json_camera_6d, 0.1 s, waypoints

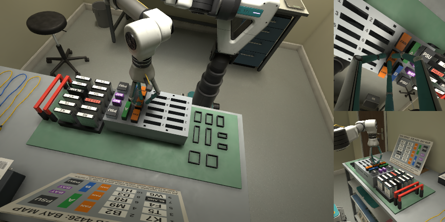R -100 -41 712, -11 55 83, -98 -21 1, 18, tips 0 -18 199, 13 7 199, -12 7 199. Base. Camera 1538, 10 -55 -83
{"arm": {"position": [-0.100, -0.041, 0.712], "rotation": [-0.175, 0.809, -0.561, -0.978, -0.206, 0.008], "gripper": 0.018, "thumb": [0.000, -0.018, 0.199], "index": [0.013, 0.007, 0.199], "middle": [-0.012, 0.007, 0.199]}, "base": [0.000, 0.000, 0.000]}

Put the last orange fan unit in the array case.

{"arm": {"position": [-0.104, -0.048, 0.701], "rotation": [-0.177, 0.810, -0.559, -0.980, -0.197, 0.024], "gripper": 0.033, "thumb": [0.000, -0.021, 0.199], "index": [0.022, 0.014, 0.202], "middle": [-0.021, 0.014, 0.202]}, "base": [0.000, 0.000, 0.000]}
